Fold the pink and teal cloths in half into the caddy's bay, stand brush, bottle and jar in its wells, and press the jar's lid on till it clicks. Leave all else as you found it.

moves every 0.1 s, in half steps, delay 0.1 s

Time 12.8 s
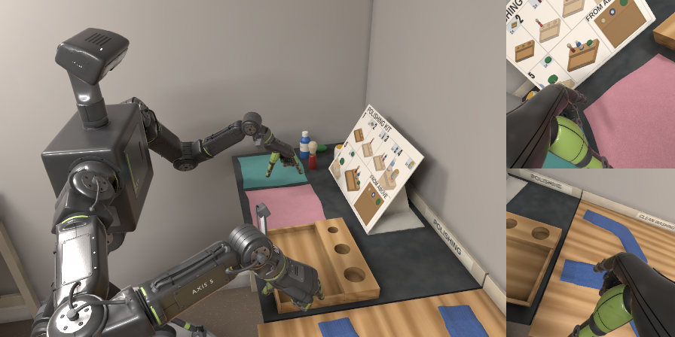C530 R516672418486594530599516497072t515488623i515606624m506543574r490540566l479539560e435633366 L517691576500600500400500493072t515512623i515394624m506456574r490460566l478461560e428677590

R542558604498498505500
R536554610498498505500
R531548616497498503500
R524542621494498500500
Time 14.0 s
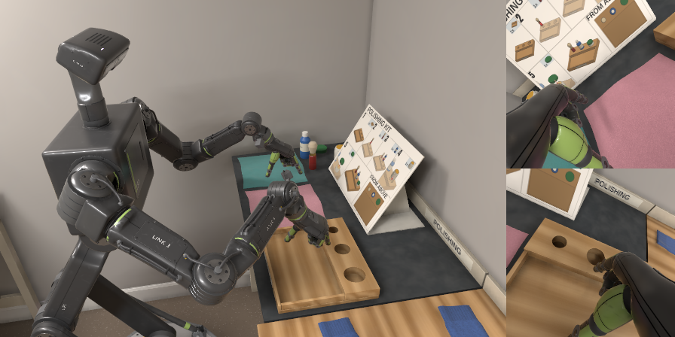C530 R528695493484597518599516502072t515488623i515606624m506543574r490540566l479539560e472655420 L517691577500600500400500493072t515512623i515394624m506456574r490460566l478461560e427677590

R481492590497496491500e515496571
R482488581497498491500e512496568
R482488574498498490500
R481488566498498490500
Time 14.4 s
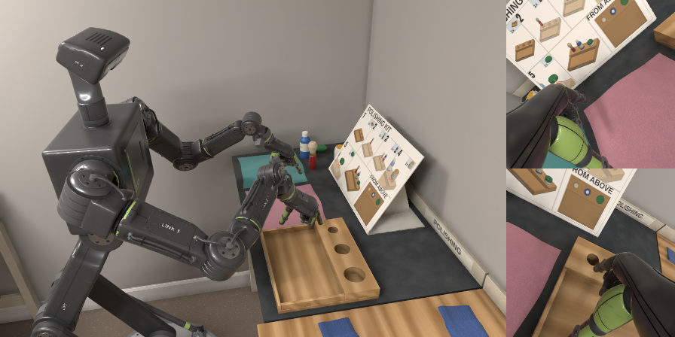C530 R525694513491598515600509504072t515488623i515606624m506543574r490540566l479539560e475654435 L517691577500600500400500493072t515512623i515394624m506456574r490460566l478461560e428677590

R482488555498498490500
R483488547499498492500
R486488537500498494500
R489490527501498496500
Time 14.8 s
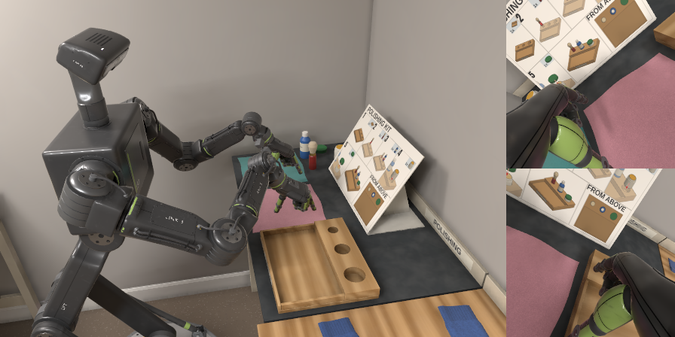C530 R522692524496599514600503506072t515488623i515606624m506543574r490540566l479539560e475654442 L517691577500600500400500493072t515512623i515394624m506456574r490460566l478461560e428677590

R491492516499498496500
R495494508
hold
hold
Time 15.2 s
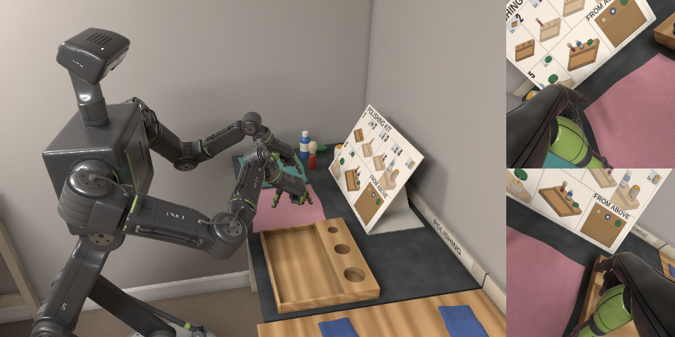C530 R521691529499599513600500507072t515488623i515606624m506543574r490540566l479539560e475653446 L517691577500600500400500493072t515512623i515394624m506456574r490460566l478461560e428677590

hold
hold
R497498497
R496496495
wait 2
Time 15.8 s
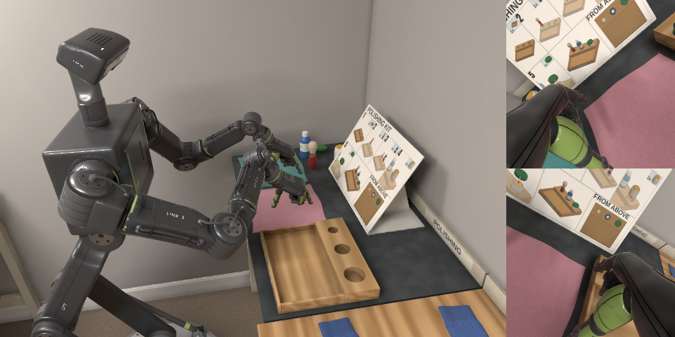C530 R520691528499599513600500507072t515488623i515606624m506543574r490540566l479539560e475653446 L517691577500600500400500493072t515512623i515394624m506456574r490460566l478461560e428677590

R497506499t500502501i500498501 L497504499t500498501i500502501
R497514499502500499500t500510502i500490502 L497514499502500499500t500489502i500510502
R497522499t500512501i500488501 L497522497t500488501i500512501
R499524496t500513501i500490500 L499522496t500488501i500510500
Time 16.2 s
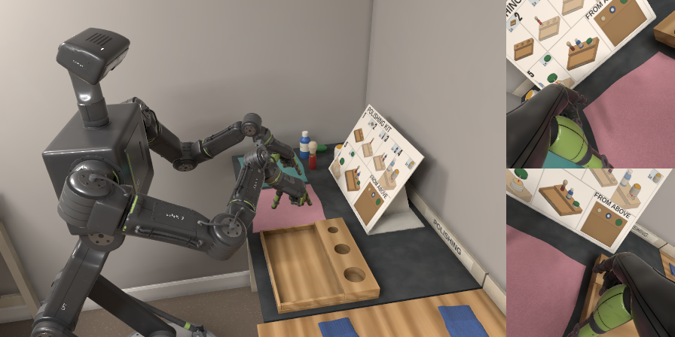C530 R520693529499599514600500507062t515493624i515597626m506543574r490540566l479539560e474655446 L517693577500600500400500493062t515507624i515403626m506456574r490460566l478461560e426678590

R499522496t500508500i500494499 L499520496i500506499
R499518498500502500500i500493499 L497516497i500507499
R497510499t500503498i500496500 L497508497t500497498i500504500
Rt500502500i500496500 Li499500500
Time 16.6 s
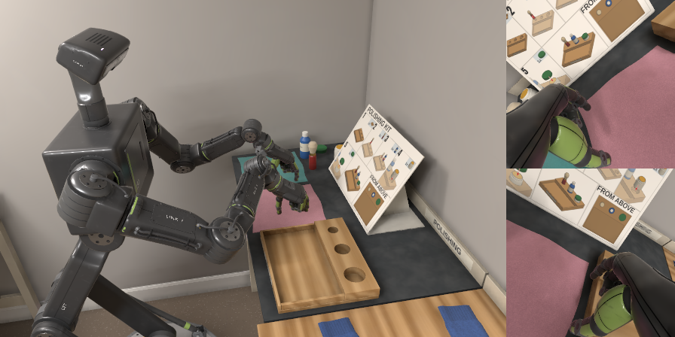C530 R520698528499599514600500506046t515504625i515587625m506543574r490540566l479539560e473657446 L517698576500600500400500493047t515497625i515413625m506456574r490460566l478461560e425679589

Rt500504500 Lt500492500i500510500m500500499r500500499l501500499
Rt500504500i500495500r500500499 Lt500497500i500503500m501500500r500501500l501500500
Rt501514499i501486499m500500497r500500497l500501498 Lt500487499i501512499m500500499r500500499l500500499
Rt500503500i500497500m500500499r500500499l500501500 Lt500501500i500496500m500500501r500500501l500500501
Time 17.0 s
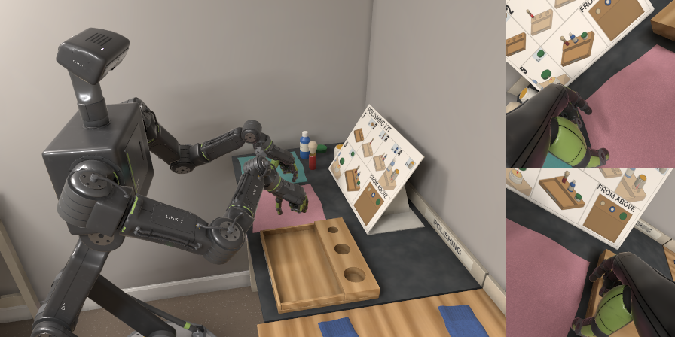C530 R520698529499599514600500506038t515509625i515582625m506544574r490540566l479539560e473657446 L517698576500600500400500493038t515490625i515419626m507456574r490460566l479461559e425679589

Rt499497500i499506500m500500501r500500501 Lt500503500
Rt499494500l500500501 L497494497
hold
Ri500501500
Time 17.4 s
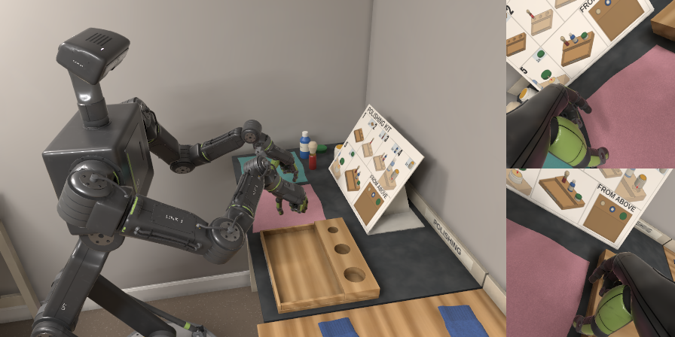C530 R520698529499599514600500506039t515510624i515584625m506544574r490540566l479539560e473657446 L517698576500600500400500493040t515491624i515416626m506456575r490460567l479461560e425679589

hold
hold
R496502501500498500500 L495500504499498498500
R496506506 L491504510
R491514512502496499500e504492505 L487510517502496499500
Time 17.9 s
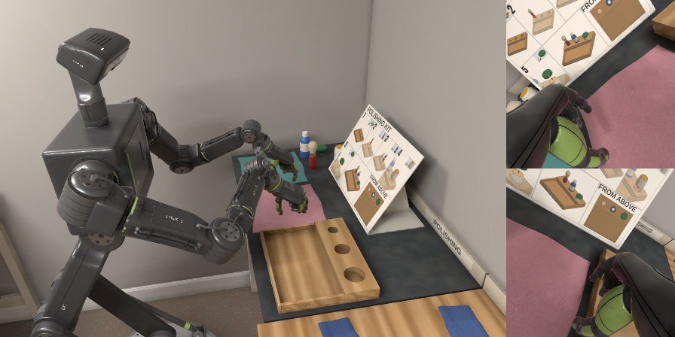C530 R520699529499599514600500507040t515509624i515584625m506544574r490540566l479539560e473657446 L516698577501600500400501492040t515491624i515415626m506456575r490460567l479461560e423679590

R488518515502494499500e510484503 L483514523502496499500
R491514510e508484505 L484512521500496500500
R494508506500498500500e505488507 L488506513500496500500
R497502503
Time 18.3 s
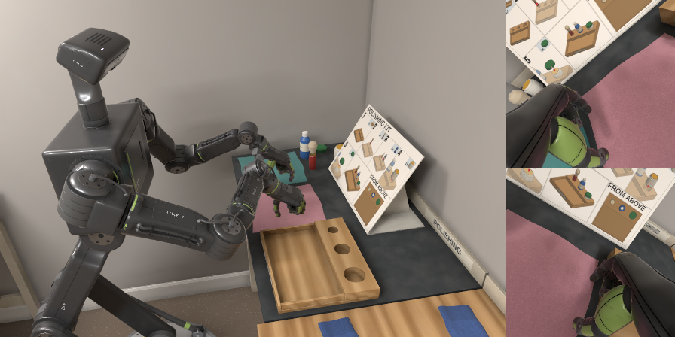C530 R518702532499599514600500510040t515509624i515584625m506544574r490540566l479539560e474654447 L514701582501600500401501489040t515491624i515415626m506456575r490460567l479461560e419679591

L498500501
L499498498
hold
R497500499 L497500499
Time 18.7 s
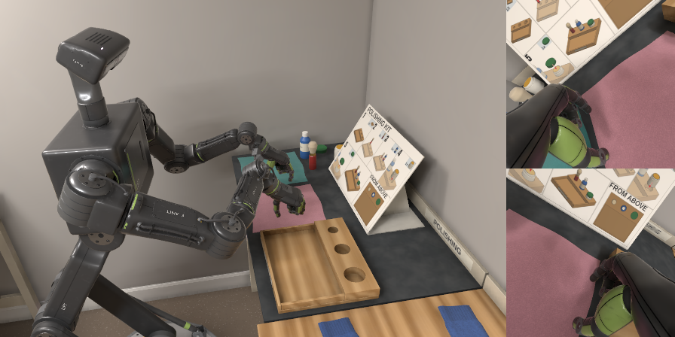C530 R518703532498599514599500510040t515509624i515584625m506544574r490540566l479539560e474654447 L514701582501600501401501489040t515491624i515415626m506456575r490460567l479461560e419679591

R497514499 L497514499
R499528498 L497528499
R499534496 L499534496
R499534496 L499532496
